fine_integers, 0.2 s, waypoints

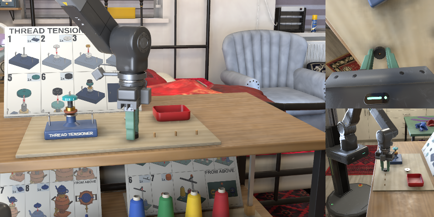R 558 -140 24, -1 1 -100, 96 27 0, 28. Camera -282 -607 328, 88 40 -24, 42 -91 0
55762,-14027,2428,-18934,-24940,-79,2839

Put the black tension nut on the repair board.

55793,-13958,2359,-18975,-24993,-13,4339
